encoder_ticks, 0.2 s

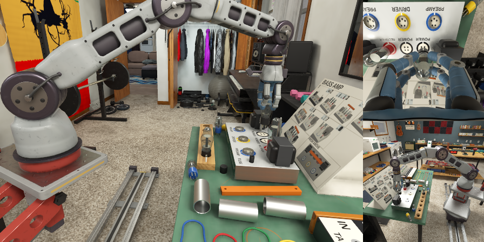R joints 45 54 51 0 75 -68, 813 -525 177, 1 0 -100, 92 39 1, 17, tips 19 -16 146, 18 16 146, -18 20 146, -18 -20 146. Torso joints 385. Camera -29 -609 391, 83 44 -34, 47 -88 1
2564,2657,2631,2053,2900,1272,17,19,-16,146,18,16,146,-18,20,146,-18,-20,146,385

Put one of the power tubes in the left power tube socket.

2564,2665,2657,2053,2866,1272,2,19,-1,139,19,-6,136,-17,-4,136,-17,4,136,385
